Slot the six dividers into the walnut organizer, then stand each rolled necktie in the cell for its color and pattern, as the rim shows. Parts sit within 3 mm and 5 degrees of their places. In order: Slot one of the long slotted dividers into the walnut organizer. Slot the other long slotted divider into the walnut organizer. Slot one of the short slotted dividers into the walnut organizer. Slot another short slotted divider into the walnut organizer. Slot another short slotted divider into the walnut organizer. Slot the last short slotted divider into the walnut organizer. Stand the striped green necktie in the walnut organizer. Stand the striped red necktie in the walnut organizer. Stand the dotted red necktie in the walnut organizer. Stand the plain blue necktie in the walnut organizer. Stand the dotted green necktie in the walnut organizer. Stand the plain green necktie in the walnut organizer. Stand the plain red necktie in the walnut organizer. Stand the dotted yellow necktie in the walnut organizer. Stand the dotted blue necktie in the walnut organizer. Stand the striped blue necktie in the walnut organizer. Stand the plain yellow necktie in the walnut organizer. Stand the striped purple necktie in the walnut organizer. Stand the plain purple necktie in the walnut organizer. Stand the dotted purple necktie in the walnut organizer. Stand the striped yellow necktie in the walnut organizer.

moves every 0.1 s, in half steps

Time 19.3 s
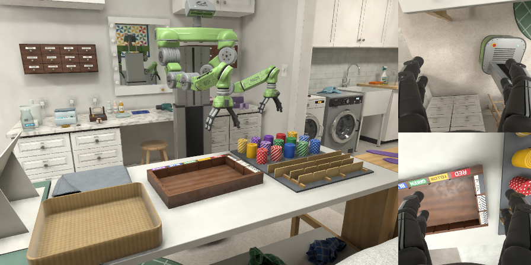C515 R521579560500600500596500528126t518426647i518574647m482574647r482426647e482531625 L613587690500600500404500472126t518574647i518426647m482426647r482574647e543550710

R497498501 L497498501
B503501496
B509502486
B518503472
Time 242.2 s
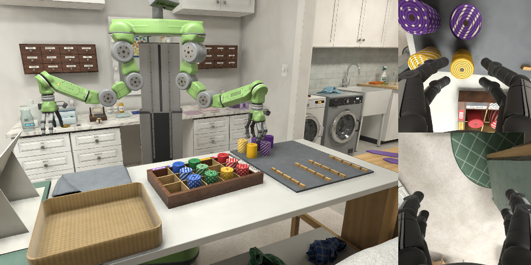C515 R298588596499600501512501401126t518426647i518574647m482574647r482426647e361553621 L568602591499600500545501411051t519533646i518467647m482467647r482534646e501556628

R477514506
hold
hold
hold
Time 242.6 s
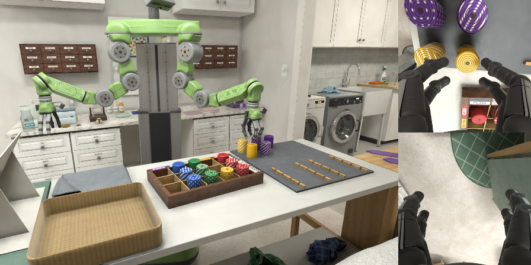C515 R294589597501600500512500401126t518426647i518574647m482574647r482426647e360553621 L564600592501600500545500411051t519533646i518467647m482467647r482534646e499557629

hold
R501502497 L502516492
L493522490500502500500
L492522491
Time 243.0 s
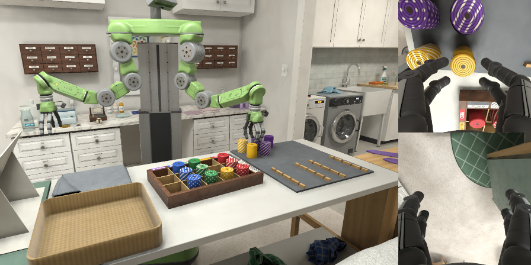C515 R296588596500600500512500401126t518426647i518574647m482574647r482426647e360553621 L565604590500600500544500410051t519533646i518467647m482467647r482534646e500557628

L494518495
hold
hold
hold
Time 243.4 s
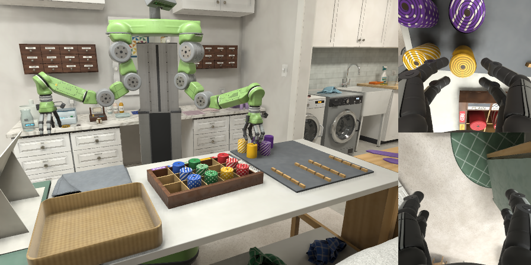C515 R296589596500600500512500401126t518426647i518574647m482574647r482426647e360553621 L565606590500600500544500410051t519533646i518467647m482467647r482534646e500558628

hold
L498502497
hold
L494512499
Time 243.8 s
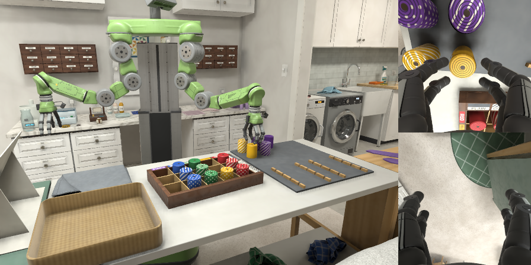C515 R296589596500600500512500401126t518426647i518574647m482574647r482426647e360553621 L565606590500600500544500410051t519533646i518467647m482467647r482534646e500559628

L491530501
L491540501
L494536499
L496524498
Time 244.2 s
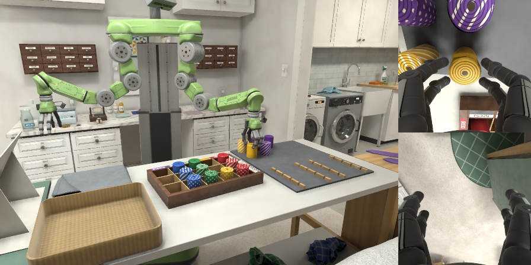C515 R296589596500600500512500401126t518426647i518574647m482574647r482426647e360553621 L564613590500600500544500410051t519533646i518467647m482467647r482534646e498561629

L498512497
hold
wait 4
L497502499
hold
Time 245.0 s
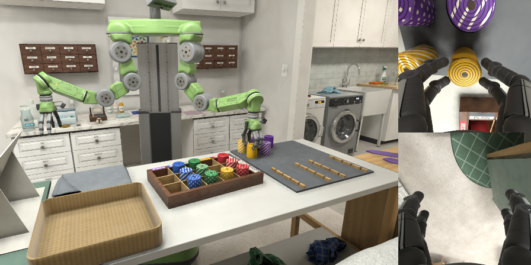C515 R296589596500600500512500401126t518426647i518574647m482574647r482426647e360553621 L564614590500600500544500410051t519533646i518467647m482467647r482534646e498562629

hold
hold
Lt500495500i500505500m500505500r500495500
hold
Lt500495500i500505500m500505500r500495500
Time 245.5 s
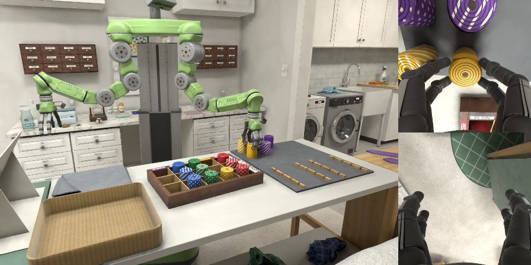C515 R296589596500600500512500401126t518426647i518574647m482574647r482426647e360553621 L564614590500600500544500410043t519529647i518470647m482471647r482530646e498562629

Lt500495500i500505500m500505500r500495500
Lt500498500i500505500m500505500r500495500
Lt500501500i500501500m500500499r500495500
Lt500496499i500505499m500505499r500496499
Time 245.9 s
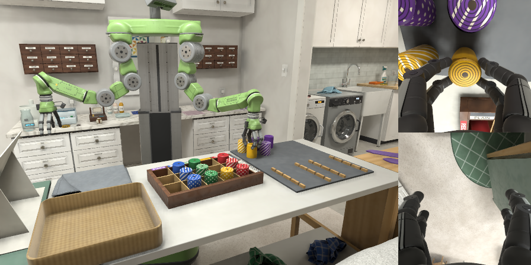C515 R296589596500600500512500401126t518426647i518574647m482574647r482426647e360553621 L564614590500600500544500410041t519529647i518472647m482472647r482527647e498562629

Lt500492498i500510497m500511497r500491497
Li500511497r500490497
hold
L499486498
L499460498i500509498
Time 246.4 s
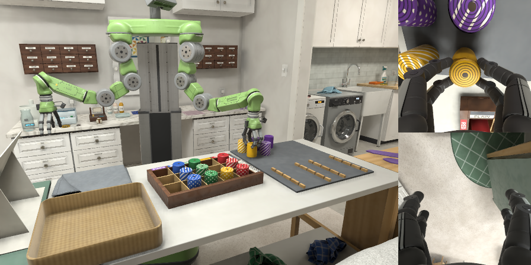C515 R296589596500600500512500401126t518426647i518574647m482574647r482426647e360553621 L564613591500600500544500410037t519527646i518474646m482474646r482526646e498561629

L494434495
L488412489
L469414476t499493498i500510497m500510497r500490497
L439438454t499492498i500511497m500511497r500488497
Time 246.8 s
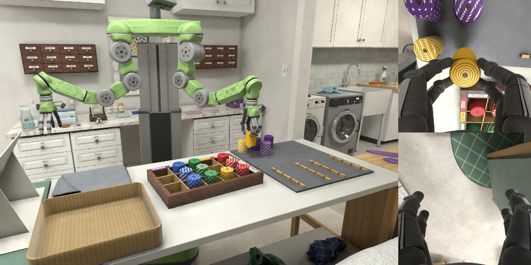C515 R296589596500600500512500401126t518426647i518574647m482574647r482426647e360553621 L559594588500600500544500410036t519526646i518474646m482475646r482526646e498555628

L417468436t500491498i500513497m500513497r500487497
L408490430i500512497
L407500428
L408504430
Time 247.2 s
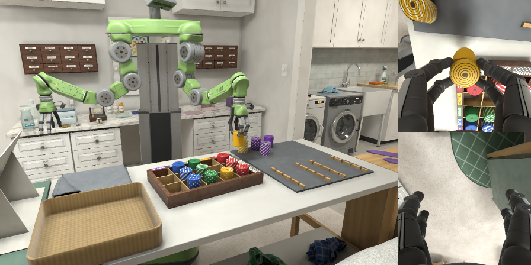C515 R296589596500600500512500401126t518426647i518574647m482574647r482426647e360553621 L540592574501600500544500410035t519526646i518475646m482475646r482525646e492554627

L409502429498500501500
L408502427
L407502428
L407504428
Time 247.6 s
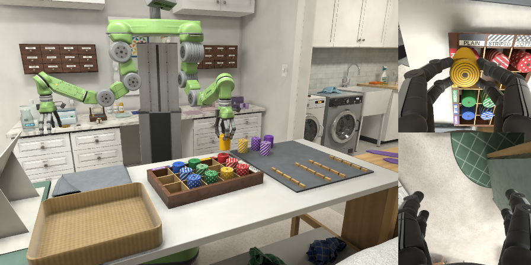C515 R296589596500600500512500401126t518426647i518574647m482574647r482426647e360553621 L524592561501600500544500410035t519525646i518475646m482475646r482525646e489555623

L411506431
L415512433
L431520446
L456524465
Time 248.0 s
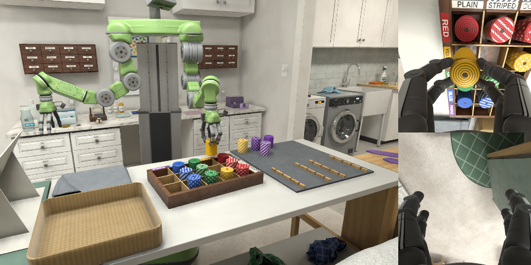C515 R296589596500600500512500401126t518426647i518574647m482574647r482426647e360553621 L505594547501600500544500410035t519525646i518475646m482475646r482525646e487557615

L479522483
Lt500493498i500510497m500510497r500490497
L498506497t500495498i500508498m500508497r500492498
hold
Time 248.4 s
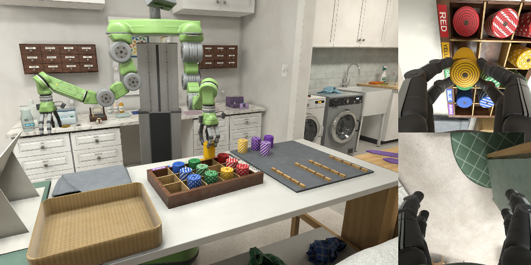C515 R296589597500600500512500401126t518426647i518574647m482574647r482426647e360553621 L504596546500600500544500410035t519526646i518475646m482475646r482525646e486558615

Lm500508498
Lr500492498
hold
L499504496
hold
L499504496
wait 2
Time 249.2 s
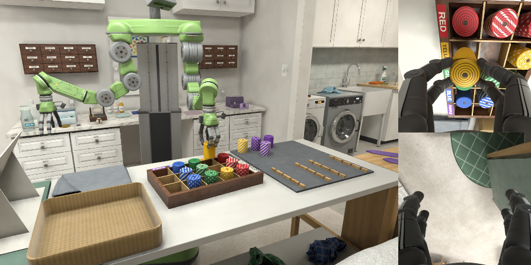C515 R296589596500600500512500401126t518426647i518574647m482574647r482426647e360553621 L504596546500600500544500410036t519526646i518475646m482475646r482525646e486558614

L498530497
L498558494e502520523
L499576496
L498578497t500493499i500509498m500510498r500491498
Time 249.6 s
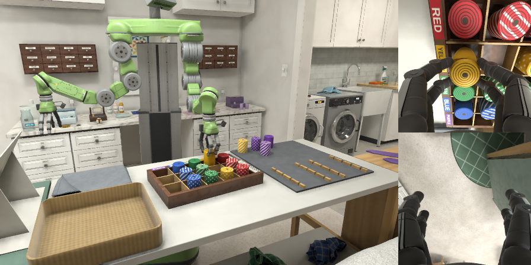C515 R296589596500600500512500401126t518426647i518574647m482574647r482426647e360553621 L504608546500600500544500410036t519526646i518475646m482475646r482525646e486562616

L498562497t500492498i500510497m500512497r500489497
L498540497t500491498i500512497m500513496r500488497
hold
L499508498t500494499i500507498m500508498r500492498
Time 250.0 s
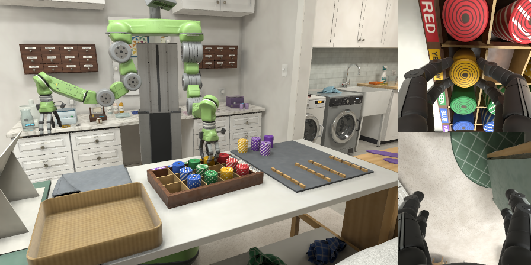C515 R296589596500600500512500401126t518426647i518574647m482574647r482426647e360553621 L504614546500600500544500410035t519526646i518475646m482475646r482525646e486565617

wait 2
Lt500495499i500506499m500507499r500494499
Lt500498500i500502500m500502500r500498500
Lt500501500i500499500m500499500r500501500
Lt500501500i500499500r500501500
Lt500502500i500499500m500499500r500502500
Lt500502500i500498500m500498500r500502500
Lt500506500i500494500m500494500r500505500
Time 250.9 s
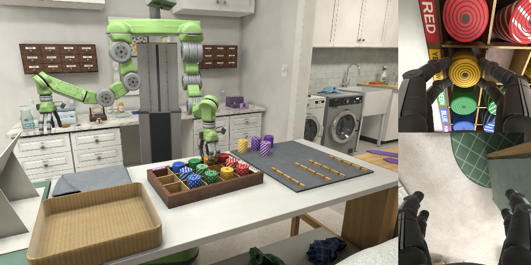C515 R296589596500600500512500401126t518426647i518574647m482574647r482426647e360553621 L504614546500600500544500410041t519529647i518472646m482473646r482528646e486565617

Lt500506500i500493500m500493500r500506500
Lt500504500i500496500m500495500
Lm500498500r500502500
L498498497
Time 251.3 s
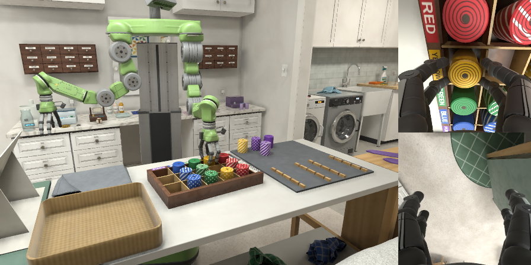C515 R296589596500600500512500401126t518426647i518574647m482574647r482426647e360553621 L504615546500600500544500410051t519534647i518467646m482467646r482534646e486565617

L498478497
L506458501
L534456521
L567468541
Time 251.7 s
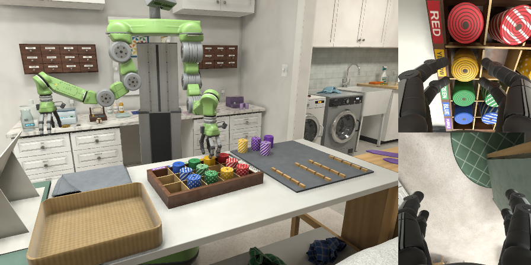C515 R296589596500600500512500401126t518426647i518574647m482574647r482426647e360553621 L505608547500600499544499410051t519534647i518467646m482467646r482534646e487563618

L586484555
L591498558
L591504558
L591504558
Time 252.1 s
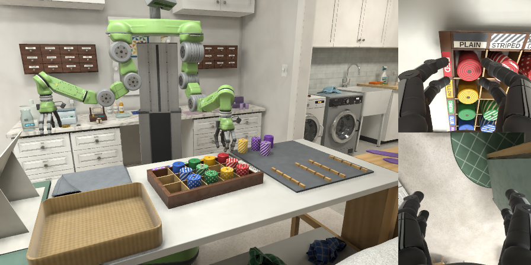C515 R296589597500600500512500401126t518426647i518574647m482574647r482426647e360553621 L526605560499600499544499410051t519534647i518467646m482467646r482534646e490562624

L591504558
L591504558
L591502558
L591502558
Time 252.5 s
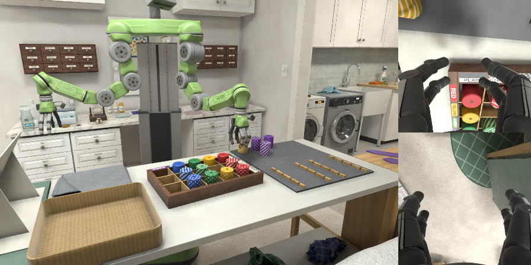C515 R296589596500600500512500401126t518426647i518574647m482574647r482426647e360553621 L546605573499600499544499410051t519534647i518467646m482467646r482534646e494561626

L591504558
L591502558
L591502558
L591502558
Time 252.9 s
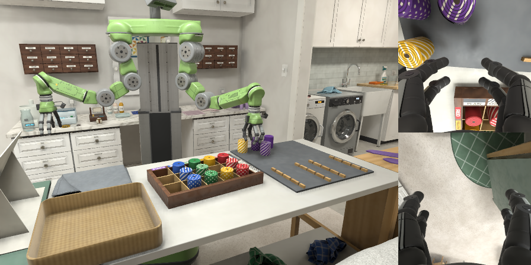C515 R296589596500600500512500401126t518426647i518574647m482574647r482426647e360553621 L563605585499600499544500410051t519534647i518467646m482467646r482534646e502559626

L588502556
L579502550
L559502537
L538504523
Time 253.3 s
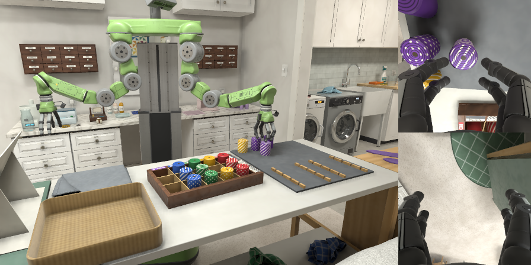C515 R296589596500600500512500401126t518426647i518574647m482574647r482426647e360553621 L582605597499600499544500410051t519534647i518467646m482467646r482534646e511556626

L516504509
hold
L496502498502500499500
hold
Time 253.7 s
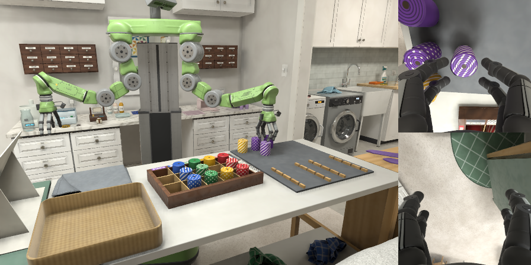C515 R296589596500600500512500401126t518426647i518574647m482574647r482426647e360553621 L585606599500600500544500410051t519534647i518467646m482467646r482534646e513556626

L498504497
L498520497
L496538498
L496540498
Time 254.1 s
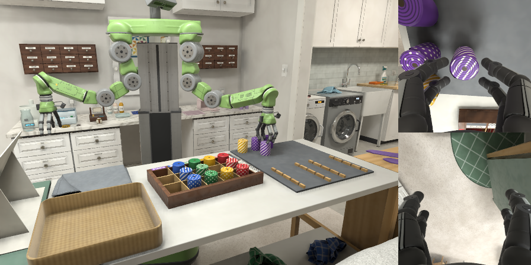C515 R296589596500600500512500401126t518426647i518574647m482574647r482426647e360553621 L585610599500600500544500410051t519534647i518467646m482467646r482534646e512557627

L496530498
L496516498
hold
hold
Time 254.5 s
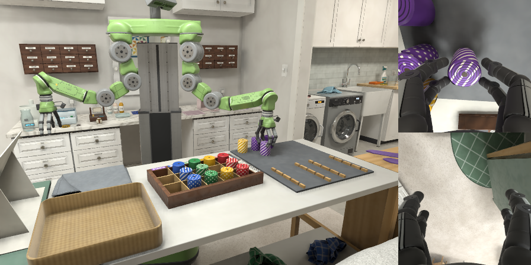C515 R296589596500600500512500401126t518426647i518574647m482574647r482426647e360553621 L584614599500600500544500410051t519534647i518467646m482467646r482534646e512559627

hold
hold
hold
L497500499
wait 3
Lt500495500i500505500m500505500r500495500
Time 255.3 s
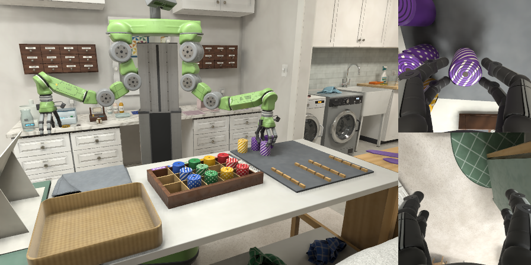C515 R296589596500600500512500401126t518426647i518574647m482574647r482426647e360553621 L584613599500600500544500410051t519534647i518467646m482467646r482534646e512559627

hold
Lt500495500i500505500m500505500r500495500
Lt500495500i500505500m500505500r500495500
Lt500495500i500505500m500505500r500495500
Lt500499500i500501500m500501500r500499500
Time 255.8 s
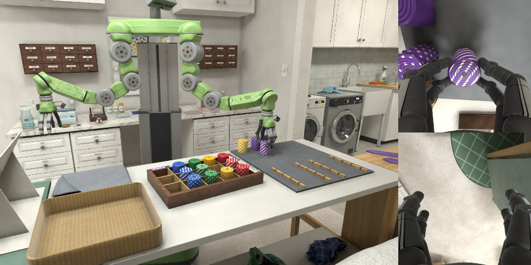C515 R296589596500600500512500401126t518426647i518574647m482574647r482426647e360553621 L584613599500600500544500410040t519528647i518472647m482472647r482528647e512559627

Lt500496498i500506498m500506498r500494498
Lt500492498i500512497m500512497r500489497
Lt500489497i500515496m500515496r500486496
hold
L499486498
L498462497m500512497
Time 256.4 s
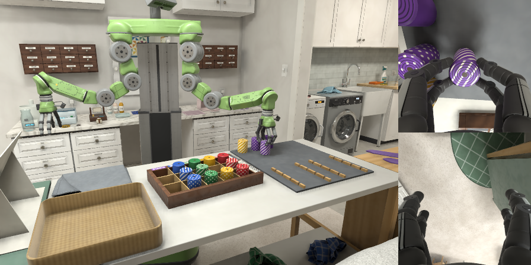C515 R296589596500600500512500401126t518426647i518574647m482574647r482426647e360553621 L584611599500600500544500410035t519526646i518475646m482475646r482526646e512558627

L494434495i500512497
L489410491
L469412476
L441438453
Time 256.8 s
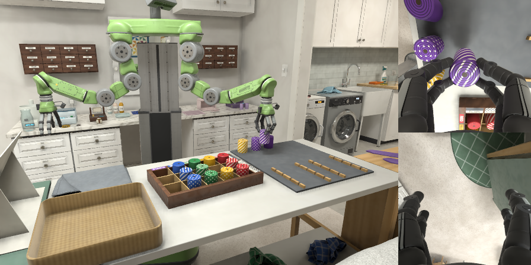C515 R296589596500600500512500401126t518426647i518574647m482574647r482426647e360553621 L580594596501600500544499410035t519525646i518475646m482475646r482525646e511553626

L420468436
L411488428
L407500426
L408504427
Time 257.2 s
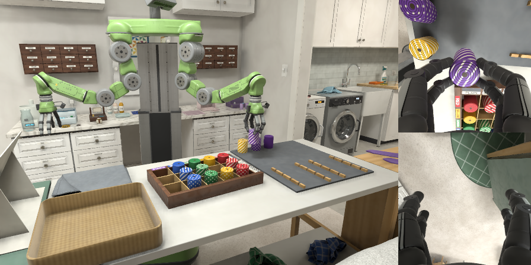C515 R296589596500600500512500401126t518426647i518574647m482574647r482426647e360553621 L562592582501600500544500410035t519525646i518475646m482475646r482525646e503552624

L408502427
L409502429
L408504427
L408504427
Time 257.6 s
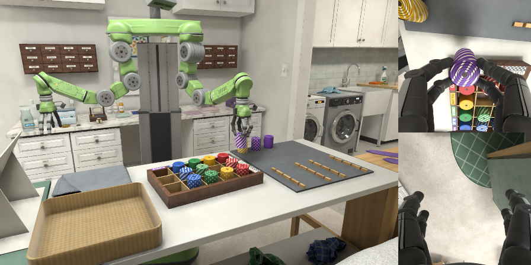C515 R296589596500600500512500401126t518426647i518574647m482574647r482426647e360553621 L543592567501600500544500410035t519525646i518475646m482475646r482525646e496554622

L410502426
L411502428
L411502428
L409504429
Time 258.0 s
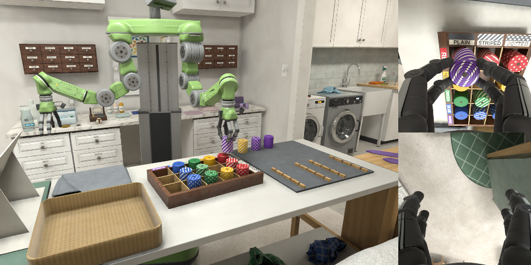C515 R296589596500600500512500401126t518426647i518574647m482574647r482426647e360553621 L527592554501600501544500410035t519525646i518475646m482475646r482525646e492555616

L409504429
L409504429
L411502428
L411502428
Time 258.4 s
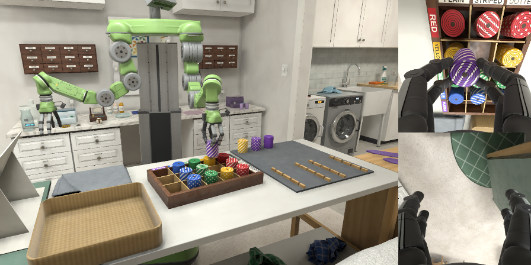C515 R296589596500600500512500401126t518426647i518574647m482574647r482426647e360553621 L505592538501600501544500410035t519525646i518475646m482475646r482525646e489555607

L410504426
L410504426
L411504428
L411504428
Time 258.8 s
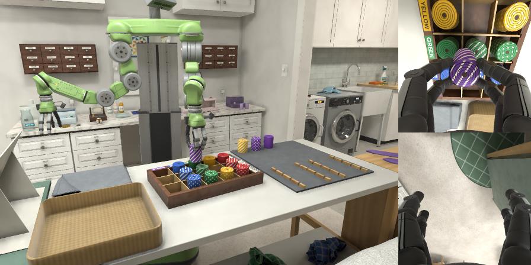C515 R296589596500600500512500401126t518426647i518574647m482574647r482426647e360553621 L486592523500600501544501410035t519525646i518475646m482475646r482525646e483553595

L410506426
L412506425
L414508425
L417514429
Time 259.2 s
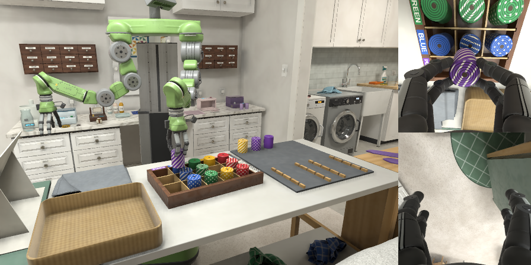C515 R296589596500600500512500401126t518426647i518574647m482574647r482426647e360553621 L470592511500600501544501410035t519525646i518475646m482475646r482525646e475547582

L432522440
L460526460
L481524476
hold
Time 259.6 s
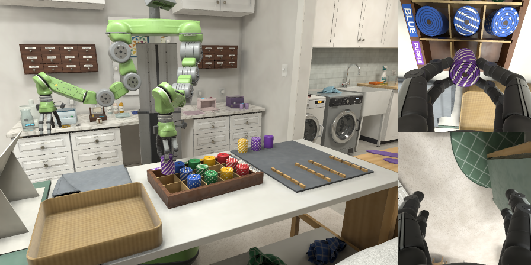C515 R296589596500600500512500401126t518426647i518574647m482574647r482426647e360553621 L460596503500600501544501410035t519525646i518475646m482475646r482525646e470542575

hold
hold
hold
L499532491
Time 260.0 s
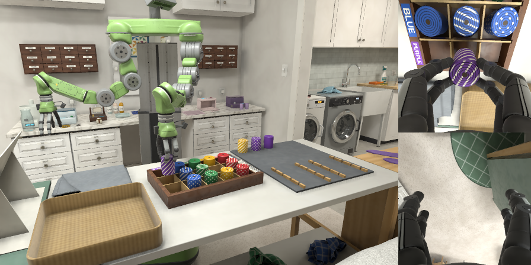C515 R296589596500600500512500401126t518426647i518574647m482574647r482426647e360553621 L460596503500600500544500410035t519525646i518475646m482475646r482525646e470543575

L499560491
L499580491
L499580491
L499566491
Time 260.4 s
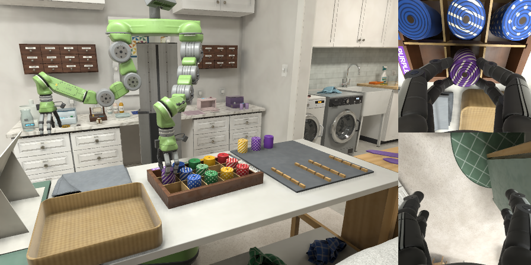C515 R296589596500600500512500401126t518426647i518574647m482574647r482426647e360553621 L460611503500600501544501410035t519525646i518475646m482475646r482525646e470544575

L497544492
L497522492
hold
hold
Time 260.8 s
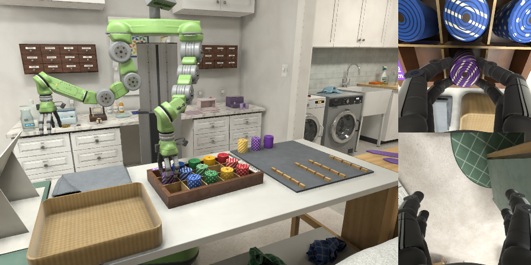C515 R296589597500600500512500401126t518426647i518574647m482574647r482426647e360553621 L460614502500600500544500410035t519525646i518475646m482475646r482525646e470544575

hold
Lt500494498i500509497m500509497r500491498
Lt500498499i500503499m500503499r500497499
Lt500501500i500499500m500499500r500501500
Lt500501500i500499500m500499500r500501500
Lt500502500i500498500m500498500r500502500
Lt500502500i500498500m500498500r500502500
Lt500505500i500494500m500494500r500505500
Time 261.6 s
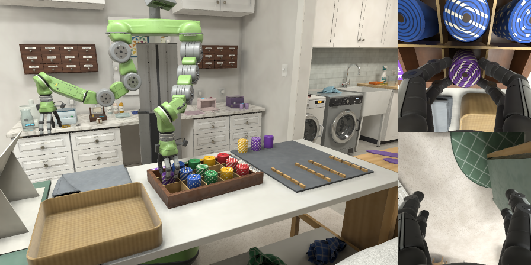C515 R296589596500600500512500401126t518426647i518574647m482574647r482426647e360553621 L460614502500600500544500410041t519528646i518472646m482472646r482528646e470544575

Lt500506500m500494500r500506500
Lt500504500
Lr500502500
L497502492
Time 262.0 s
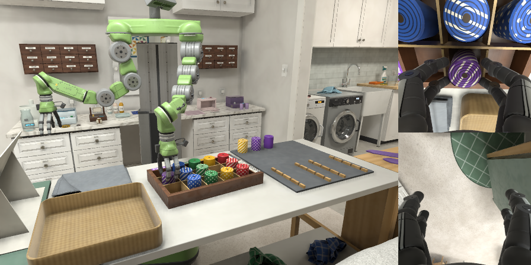C515 R296589596500600500512500401126t518426647i518574647m482574647r482426647e360553621 L460614503500600500544500410051t519533646i518467646m482467646r482534646e470544575

L498478494r500500501
L506456501m500500501
L533458526
L562474554
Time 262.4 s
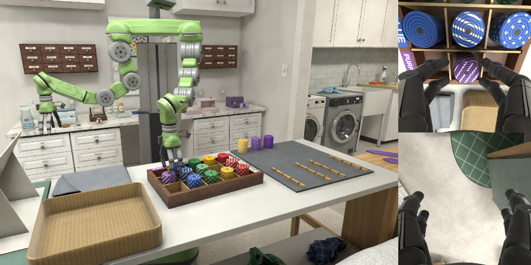C515 R296589596500600500512500401126t518426647i518574647m482574647r482426647e360553621 L465606507500600499544500410051t519533646i518467646m482466647r482534647e472548579

L581490571
L584498576
L584504576
L583506574
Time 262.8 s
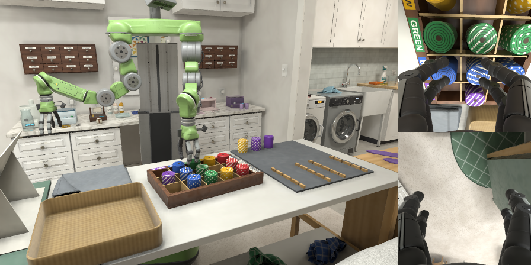C515 R296589597500600500512500401126t518426647i518574647m482574647r482426647e360553621 L483604523499600499544499410051t519533646i518467646m482466647r482534647e480559594

L583506574
L583506574
L584506576
L584506576
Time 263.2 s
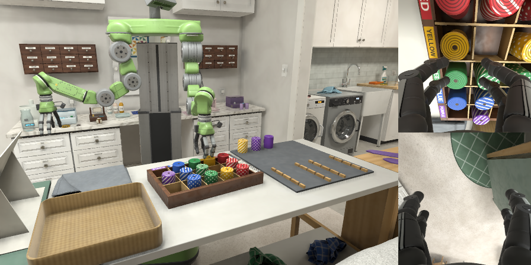C515 R296589596500600500512500401126t518426647i518574647m482574647r482426647e360553621 L501604540499600499544499410051t519533646i518467646m482466647r482534647e486564609

L584506576
L584506576
L584506576
L584504576
